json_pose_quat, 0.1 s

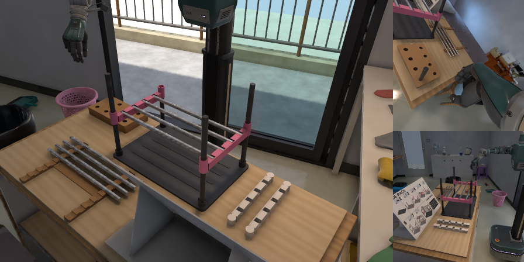R 484 -262 1003, 0 0 -100, 86 51 0, 37, tips 15 21 125, 24 73 125, 6 73 125, -10 40 66, -22 39 59. Base. Camera 1195 863 1536, -65 -50 -58, -62 79 2
{"arm": {"position": [0.484, -0.262, 1.003], "rotation": [0.002, -0.493, -0.870, 0.002], "gripper": 0.037, "thumb": [0.015, 0.021, 0.125], "index": [0.024, 0.073, 0.125], "middle": [0.006, 0.073, 0.125], "ring": [-0.010, 0.040, 0.066], "little": [-0.022, 0.039, 0.059]}, "base": [0.000, 0.000, 0.000]}

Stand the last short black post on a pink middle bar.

{"arm": {"position": [0.470, -0.218, 0.995], "rotation": [0.003, -0.551, -0.835, 0.002], "gripper": 0.038, "thumb": [0.015, 0.020, 0.125], "middle": [0.006, 0.072, 0.125], "little": [-0.021, 0.039, 0.059]}}
